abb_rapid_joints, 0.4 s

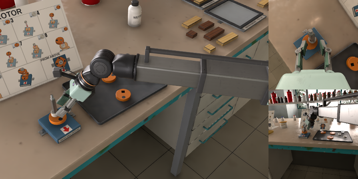R joints 52 90 165 165 13 -52 159, 649 -713 981, 51 -38 -77, -59 -81 0, 42. Torso joints 669. Base. Camera 994 -50 1746, -53 -50 -69, -72 70 4
MoveAbsJ [52.5,89.8,165.4,165.4,12.9,-52.1,159.4], vmax, fine, tool0;
g_MoveTo 42.2;
Set_torso [668.8];
Set_base [0.0,0.0,0.0];

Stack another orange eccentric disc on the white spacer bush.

MoveAbsJ [57.3,89.8,137.7,137.8,12.0,-50.6,161.1], vmax, fine, tool0;
Set_base [-0.2,0.0,0.0];
